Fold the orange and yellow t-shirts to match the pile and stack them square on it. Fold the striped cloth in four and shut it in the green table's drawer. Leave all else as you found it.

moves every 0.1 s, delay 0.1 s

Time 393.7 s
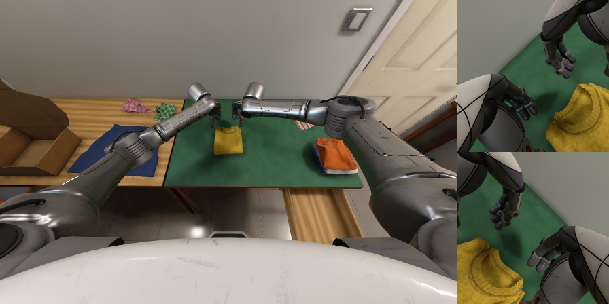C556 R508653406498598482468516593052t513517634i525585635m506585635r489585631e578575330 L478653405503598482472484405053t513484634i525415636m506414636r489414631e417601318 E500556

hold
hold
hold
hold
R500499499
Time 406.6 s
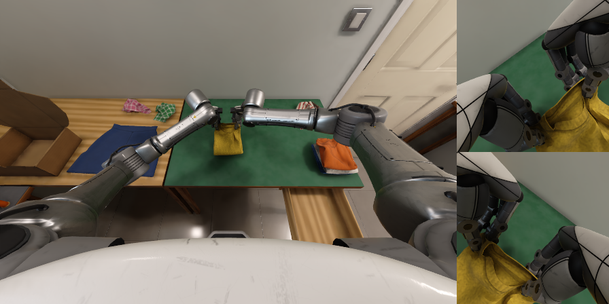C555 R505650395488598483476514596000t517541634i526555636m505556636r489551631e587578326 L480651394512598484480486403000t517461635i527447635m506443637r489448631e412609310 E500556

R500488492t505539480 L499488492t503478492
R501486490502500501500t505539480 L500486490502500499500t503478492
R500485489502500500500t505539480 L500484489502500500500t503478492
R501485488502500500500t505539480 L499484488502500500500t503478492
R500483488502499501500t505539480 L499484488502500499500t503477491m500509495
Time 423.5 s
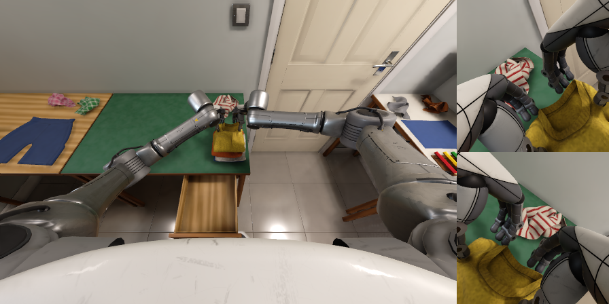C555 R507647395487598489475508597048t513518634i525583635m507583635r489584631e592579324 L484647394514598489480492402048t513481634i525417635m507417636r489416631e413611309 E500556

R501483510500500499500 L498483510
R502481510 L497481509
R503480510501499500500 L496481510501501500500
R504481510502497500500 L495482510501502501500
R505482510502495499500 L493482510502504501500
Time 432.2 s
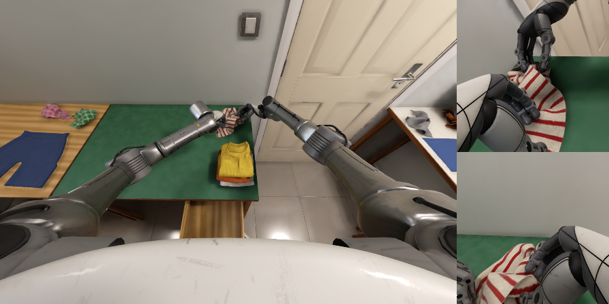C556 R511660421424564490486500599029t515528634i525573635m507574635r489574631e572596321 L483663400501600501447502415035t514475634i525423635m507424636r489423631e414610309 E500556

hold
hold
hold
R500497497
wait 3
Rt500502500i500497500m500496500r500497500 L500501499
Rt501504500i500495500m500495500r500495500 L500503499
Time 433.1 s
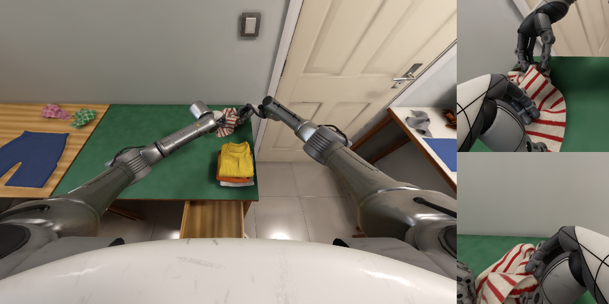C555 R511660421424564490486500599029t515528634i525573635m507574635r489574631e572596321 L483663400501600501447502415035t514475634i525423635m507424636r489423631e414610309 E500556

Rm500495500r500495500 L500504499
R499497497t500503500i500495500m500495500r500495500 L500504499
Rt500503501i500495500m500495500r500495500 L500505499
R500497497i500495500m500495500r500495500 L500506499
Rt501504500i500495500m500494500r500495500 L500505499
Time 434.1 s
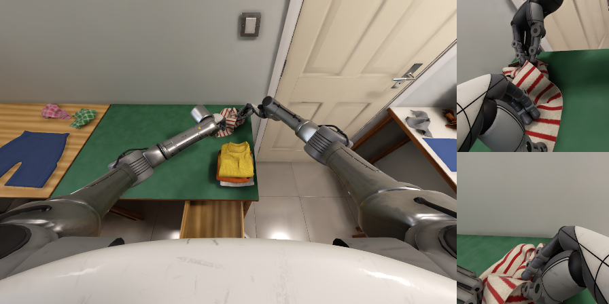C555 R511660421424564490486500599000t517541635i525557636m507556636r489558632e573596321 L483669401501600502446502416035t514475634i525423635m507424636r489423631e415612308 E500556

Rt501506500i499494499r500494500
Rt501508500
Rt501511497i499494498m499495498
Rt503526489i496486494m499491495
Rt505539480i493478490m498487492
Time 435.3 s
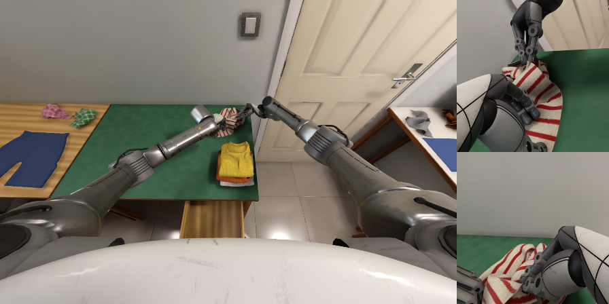C555 R511660421424564490486500599000t517544635i525551635m509553636r489551632e573596321 L483669401501600502446502416035t514475634i525423635m507424636r489423631e415612308 E500556

Rt505540478 L500503498
Rt505540478 L500503498
Rt505540478 L500504499
Rt505540478 L500504499i500501500
Rt505540478
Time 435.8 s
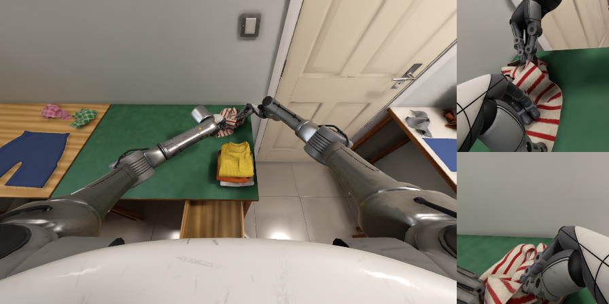C555 R511660421424564490486499599000t517544635i525551635m509553636r489551632e573596321 L483669401501600502446502416036t514475634i525423635m507424636r489423631e416612309 E500556

Rt505540478 L499503498
Rt505540478
Rt505540478
Rt505540478 Li499500500
Rt505540478
Rt505540478 Li500501500m500502499r500501500
Rt505540478 L500503500t501496500i500504500m500505499r500504500
Rt505540478 L501503501499500500500m500505500r500505500
Rt505540478 L501503501t501495500i500505500m500504500r500505500
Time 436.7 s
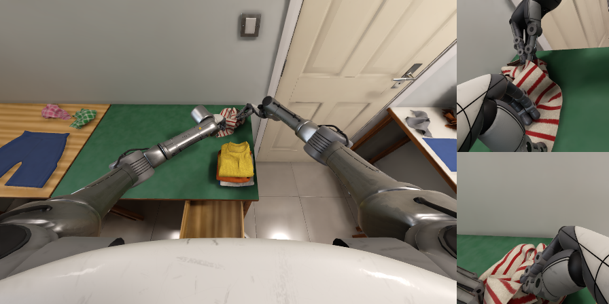C555 R511660421424564490486500599000t517544635i525551635m509553636r489551632e573596321 L483669401501600502446502416033t514475634i525425635m507426635r489424631e416612309 E500556

Rt505540478 L502503501i500505500m500504500r500505500
Rt505540478 L502502501500500500500t501495500i500505500m500505500r500505500
Rt505540478 L501503501t501495500i500505500r500505500
Rt505540478 L501503501t501494500i500505500m500505500r500505500
Rt505540478 L501503501499500501500t501494500i500505500m500505500r500505500
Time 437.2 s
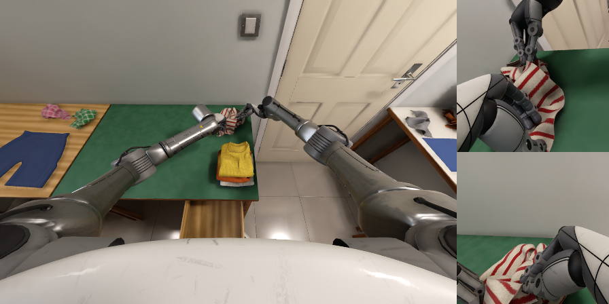C555 R511660421424564490486500599000t517544635i525551635m509553636r489551632e573596321 L484669403500600501446501416021t515470635i525433635m507434635r489433631e418611310 E500556

Rt505540478 L502503501t501494500i500505500m500505500r500505500
Rt505540478 L502503501t501494500i500505500m500505500r500505500
Rt505540478 Lt501494500i500505500m500505500r500505500
Rt505540478 Lt501494500i500505500m500505500r500505500
Rt505540478 Lt501494500i500505500m500505500r500505500
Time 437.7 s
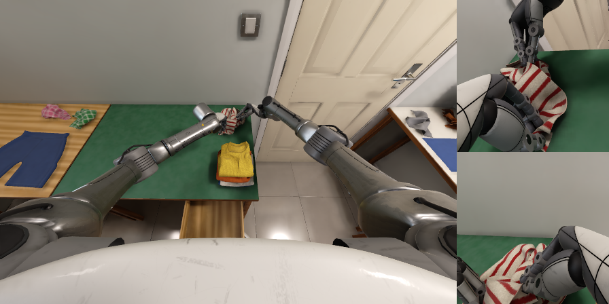C555 R510660421424564490486500599000t517544635i525551635m509553636r489551632e573596321 L484669404500600500446500416006t516463635i524440635m507441635r489441631e419610311 E500556

Rt505540478 Lt501493500i500505500m500505500r500505500
Rt505540478 Lt501493499i500506499m500505500r500505500
Rt505540478 Li500504499m500502499
Rt505540478 Lt502483494i498509496m499506497
Rt505540478 Lt504468487i496516493m499509495
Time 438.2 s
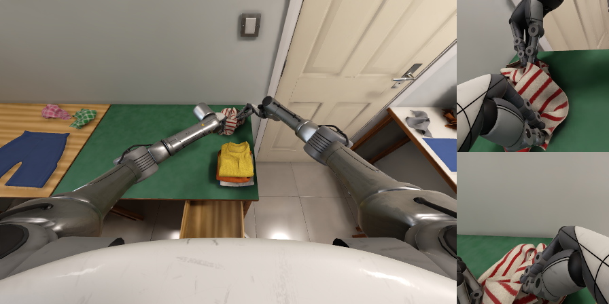C555 R511660421424564490486500599000t517544635i525551635m509553636r489551632e573596322 L485669404500600500446500416000t517460636i525445636m507446636r489448632e419610312 E500556

Rt505540478 Lt506457478i494523489m498513493
Rt505540478 Lt506458479i492522490
Rt505540478 Lt506459479
Rt505540478 Lt506459479i493523489
Rt505540478 Lt506459479m496513494
Rt505540478 Lt506459478m496513493
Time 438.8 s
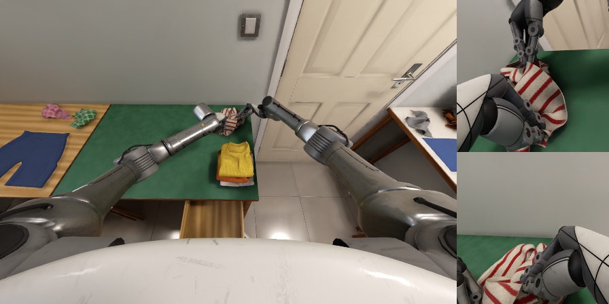C555 R511660421424564490486500599000t517544635i525551635m509553636r489551632e573596321 L484669404499600500446500416000t517457635i526446636m509447636r489449631e419610312 E500556

R500495498500500499500t505540478e502494503 L499500499t506459478
R500489498500501497500t505540478e511490504 L498495498t506458478
R500482497500500495500t505540478 L498489499500499500500t506458478
R499479495500500495500t505540478 L497482499500499499500t506459478
R498477495501500494500t505540478 L497478499500499499500t506459478
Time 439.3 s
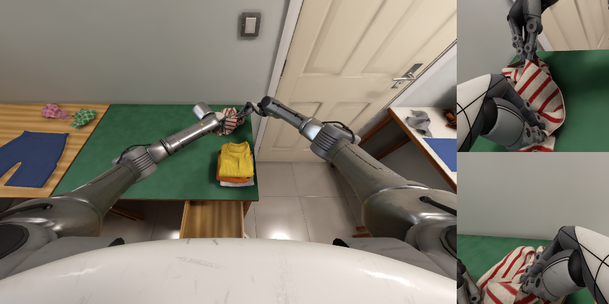C556 R511656420427568490486500599000t517545635i525551635m509553636r489551632e580591322 L484667403499600500447500415000t517457635i525446636m509447636r489449631e418609311 E500556

R498477495501500493500t505539478 L494478499t506459478
R497477494501499492500t505539478 L492478501500498500500t506459478
R496477493501499492500t505539479 L490477502t506459478
R495477492501498491500t505539479 L488475503500498500500t506459478
R496477491501498491500t505539479 L486475504500497500500t506459478
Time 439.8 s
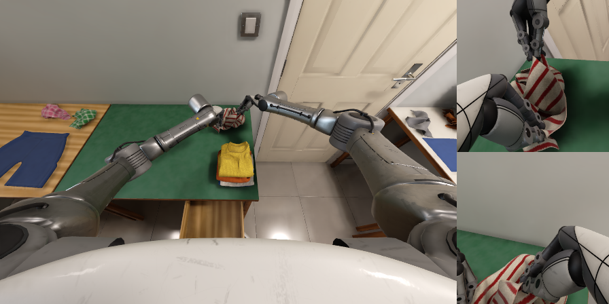C556 R510646419436576491486500599000t517545635i525551635m509553636r489551632e588582324 L481657404500600500449500414000t517457635i525446636m509447636r489449631e414607312 E500556

R496476491502499490500t505539479 L485475504t506459478
R495477490502499490500t505539479 L484475504499498500500t506459478
R494477491502498490500t505539479 L485474503499497500500t506459478
R494477492501498491500t505539479 L486474502500497500500t506459478
R494477492501498491500t505539479e498481507 L487474501t506459478
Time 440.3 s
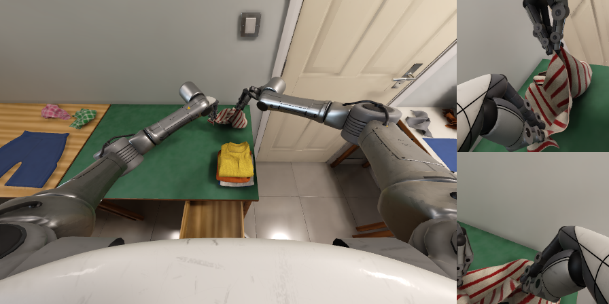C555 R509635416450586492484500599000t517545635i525552635m509553636r489551632e592575325 L473644406500600499453499412000t517457635i525446636m509447636r489449631e408602314 E500556

R494477492501498491500t505539479e497480507 L487475501500499500500t506459478
R494478492501498491500t505539479e496481507 L488476501500498500500t506459478
R494479493501499492500t505539479e495484506 L489476501t506459478
R495481493502499492500t505539479e495484506 L490478500500498500500t506459478
R495482494501499493500t505539479e493486506 L491480500t506459478
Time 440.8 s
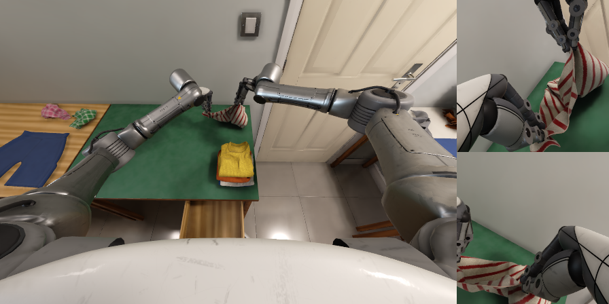C556 R507625413464593493481500598000t518545635i526552635m509553636r489551632e592566327 L467632408500600500456500410000t517457635i525446636m509447636r489449631e403597315 E500556

R495484494501499493500t505539479e492488506 L492483499t506459478
R495485495501499494500t505539479e493489505 L492484500500499501500t506459478
R497489496501499496500t505539479 L495488499t506459478
R499494497t505539479 L498493499t506459478
Rt505539479 Lt506459478
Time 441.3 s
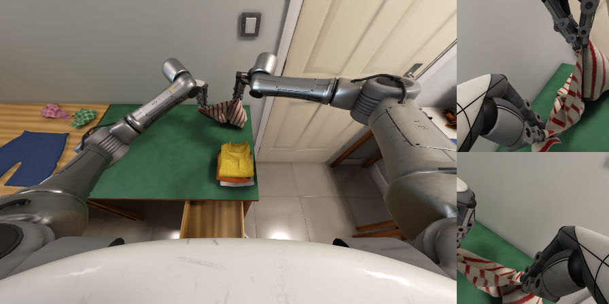C556 R505617410474597495480500598000t518545635i526552635m509552636r489551632e591560329 L463623408500600500458500409000t517457635i525446636m509448636r489449631e400593317 E500556

Rt505539479 Lt506459478
Rt505539479 Lt506459478
Rt505539479 Lt506459478
Rt505539479 Lt506459478
R500500500t505539479 Lt506459478
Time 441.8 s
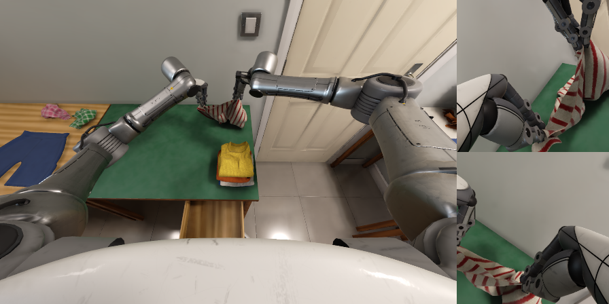C556 R505617410474596495480500598000t518545635i526552635m509552636r489551632e591560329 L463623408500600500458500409000t517457635i525445636m509448636r489449631e400593317 E500556

R500501500t505539479 Lt506459478
Rt505539479 Lt506459478
Rt505539479 Lt506459478
Rt505539479 Lt506459478
Rt505539479 Lt506459478
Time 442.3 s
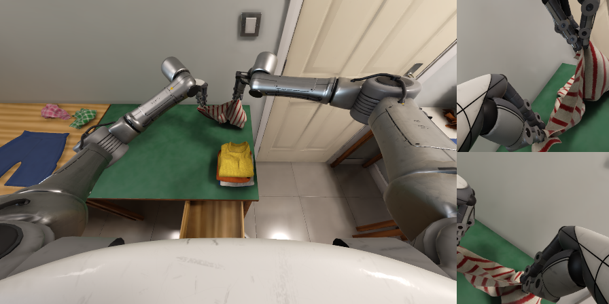C556 R505617411474596495480500598000t518545635i526552635m509552636r489551632e591560329 L463623408500600500458500409000t517457635i525445636m509448636r489449631e400593317 E500556

Rt505539479 Lt506459478
Rt505539479 Lt506459478
R499495498500500499500t505539479 L499495499t506459478
R497489498500500498500t505539479 L497488498t506459478
R494482497t505539479 L494480497t506459478
R493478496501500498500t505539479 L492476497t506459478
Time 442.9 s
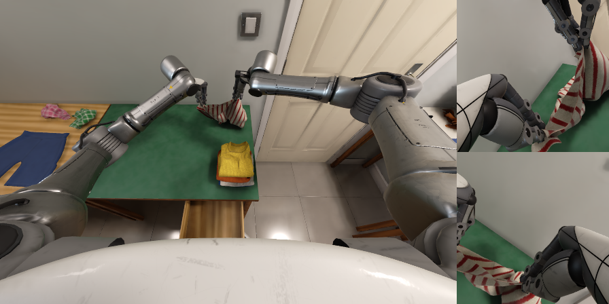C556 R504615410476597494480501598000t518545635i526552635m509552636r489551632e590557330 L462621408500600500458500409000t517457635i525445636m509448636r489449631e399591317 E500556

R493475496501500497500t505539479 L492473497t506459478
R492473496501499497500t505539479 L492471497t506459478
R491471496500499497500t505539479 L490469496t506459478e492482505
R490470495500500496500t505539479 L489467495500500499500t506459478
R489468494501500496500t505539479e488477506 L489466495t506459478
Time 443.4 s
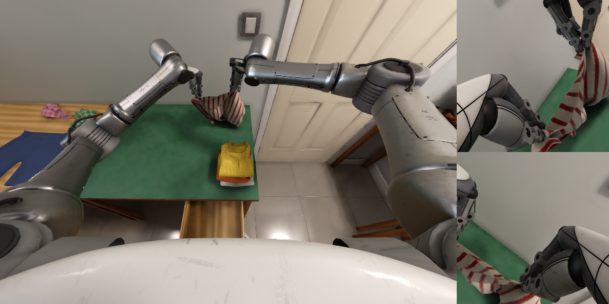C556 R501604409479598495479500598000t518545635i526552635m509552636r489551632e588551331 L458608407500600500458500409000t517457635i525445636m509448636r489449631e395586318 E500556

R489468493501499497500t505539479 L489465494t506459478
R490466493502499497500t505539479 L488465494501500500500t506459478
R490466492503499497500t505539479 L489463494502500499500t506459478e491480500
R489467491503498498500t505539479 L488466493502500499500t506459478
R489468491503498498500t505539479 L488467491502500499500t506459478
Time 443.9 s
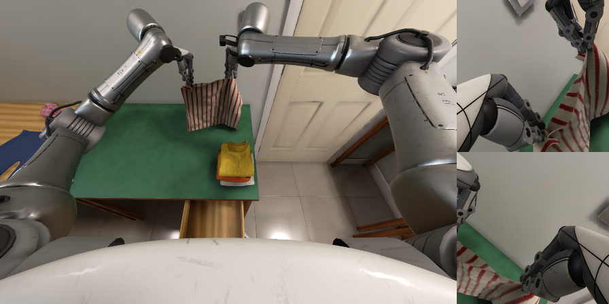C556 R495587407485599498479499598000t518545635i526552635m509552636r489551632e584539333 L452590405501600502458502409000t517457635i525445636m509448636r489449631e390577319 E500556

R489471490503498498500t505539479 L488469491502500499500t506459478
R490471491503499498500t505539479 L489469493502501499500t506459478
R491472491503499498500t505539479 L490471493502500499500t506459478
R491474491502498498500t505539479 L491473492502500499500t506459478
R492477491502498498500t505539479 L492476493t506459478
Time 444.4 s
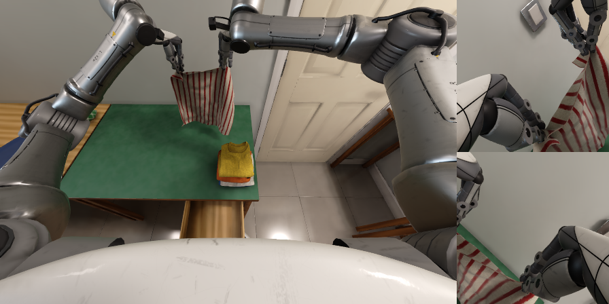C556 R489572403489599504476493597000t518545635i526552635m508552636r489551632e581530333 L446575401503600506458507410000t517457635i525446636m509448636r489449631e383570317 E500556

R494480492502499499500t505539479 L493480494501500500500t506459478
R496486494t505539479 L496486495t506459478
Rt505539479 Lt506459478
Rt505539479 Lt506459478
Rt505539479 Lt506459478
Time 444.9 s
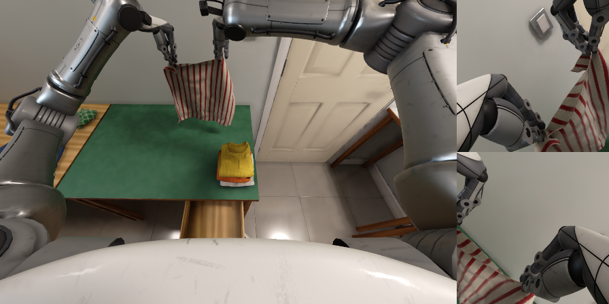C555 R487565400490599506475492596000t518545635i526552635m508552636r489551632e580527334 L443568399504600508458508410000t517457635i525446636m509448636r489449631e382568317 E500556

Rt505539479 L501499499t506459478
Rt505539479 Lt506459478
Rt505539479 L501498498t506459478
R502498498t505539479 L502498498t506459478
Rt505539479 Lt506459478
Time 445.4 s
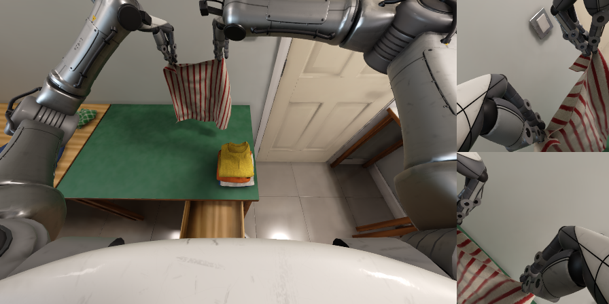C555 R487565400490599506475492596000t518545635i526552635m508552636r489551632e580527333 L443568399504600507458508410000t517457635i525446636m509448636r489449631e382568317 E500556

R502499499t505539479 Lt506459478
Rt505539479 Lt506459478
Rt505539479 Lt506459478
Rt505539479 Lt506459478
Rt505539479 Lt506459478
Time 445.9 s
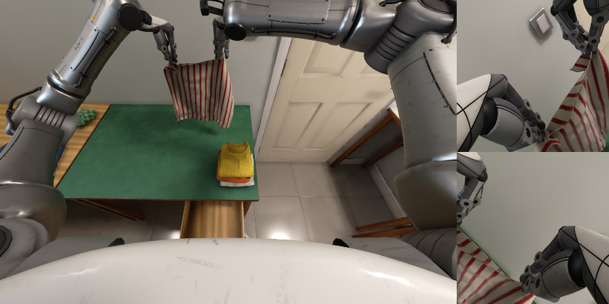C556 R487565400490599506475492596000t518545635i526552635m508552636r489551632e580527333 L443568399504600507458508410000t517457635i525446636m509448636r489449631e382567317 E500556

Rt505539479 Lt506459478
Rt505539479 Lt506459478
Rt505539479 Lt506459478
Rt505539479 Lt506459478
Rt505539479 Lt506459478
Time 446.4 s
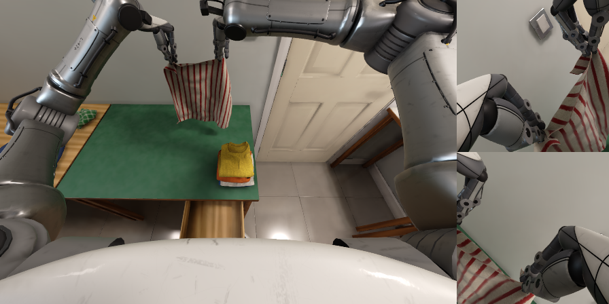C555 R487565400490599506475492596000t518545635i526552635m508552636r489551632e580527333 L443568399504600507458508410000t517457635i525446636m509448636r489449631e382567317 E500556

Rt505539479 Lt506459478
Rt505539479 Lt506459478
Rt505539479 Lt506459478
Rt505539479 Lt506459478
Rt505539479 Lt506459478
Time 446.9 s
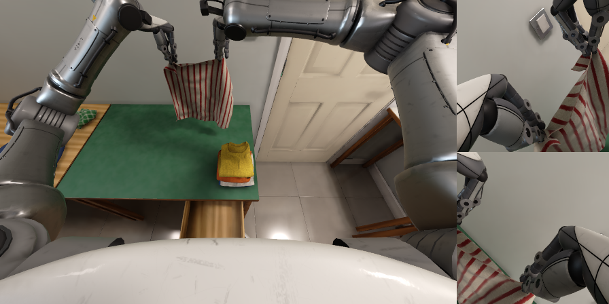C555 R487565400490599506475492596000t518545635i526552635m508552636r489551632e580527333 L443568399504600507458508410000t517457635i525446636m509448636r489449631e382567317 E500556

Rt505539479 Lt506459478
Rt505539479 Lt506459478
Rt505539479 Lt506459478
Rt505539479 Lt506459478
Rt505539479 Lt506459478
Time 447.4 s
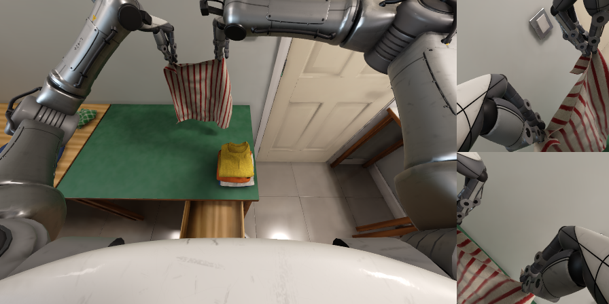C555 R487565400490599506475492596000t518545635i526552635m508552636r489551632e580527333 L443568399504600507458508410000t517457635i525446636m509448636r489449631e382567317 E500556

Rt505539479 Lt506459478
Rt505539479 Lt506459478
Rt505539479 Lt506459478
Rt505539479 Lt506459478
Rt505539479 Lt506459478
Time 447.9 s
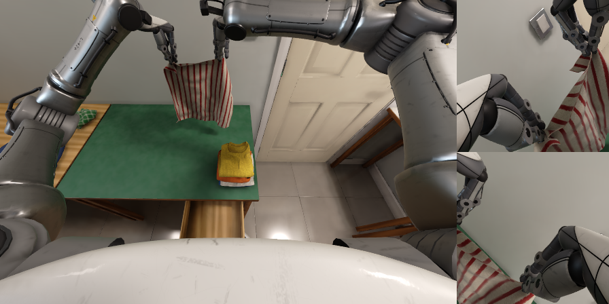C555 R487565400490599506475492596000t518545635i526552635m508552636r489551632e580527333 L443568399504600507458508410000t517457635i525446636m509448636r489449631e382567317 E500556

Rt505539479 Lt506459478
Rt505539479 Lt506459478
Rt505539479 Lt506459478
Rt505539479 Lt506459478
Rt505539479 Lt506459478
